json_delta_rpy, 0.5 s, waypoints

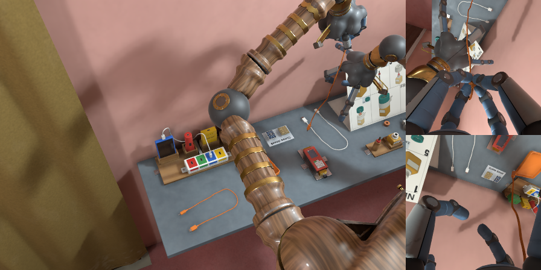R 626 -387 349, 48 12 -87, 43 83 35, 30, tips 0 -25 163, 145 0 158, 0 25 163, -145 0 158. L 618 -352 584, 11 -49 -87, 55 76 -36, 3, tips 0 10 178, 16 0 178, 0 -12 178, -13 0 178. Base. Camera -44 514 1425, 54 -27 -80, -51 -86 -6

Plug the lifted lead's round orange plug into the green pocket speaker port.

{"right": {"position": {"x": -52.5, "y": -13.0, "z": -30.0}, "thumb": {"thumb_x": 0.0, "thumb_y": -0.1, "thumb_z": -0.4}, "index": {"index_x": -0.2, "index_y": 0.0, "index_z": 0.4}, "middle": {"middle_x": 0.0, "middle_y": 0.2, "middle_z": -0.1}, "ring": {"ring_x": -1.0, "ring_y": 0.0, "ring_z": -0.6}}, "left": {"position": {"x": -0.4, "y": -0.1, "z": 0.1}, "grip": 0.00, "thumb": {"thumb_x": 0.0, "thumb_y": -19.4, "thumb_z": -13.4}, "index": {"index_x": -30.5, "index_y": -0.5, "index_z": -21.2}, "middle": {"middle_x": -0.2, "middle_y": 30.6, "middle_z": -22.0}, "ring": {"ring_x": 29.8, "ring_y": -1.0, "ring_z": -20.9}}, "base": {"forward": 0.1, "left": 0.0, "turn_left": 0.0}}
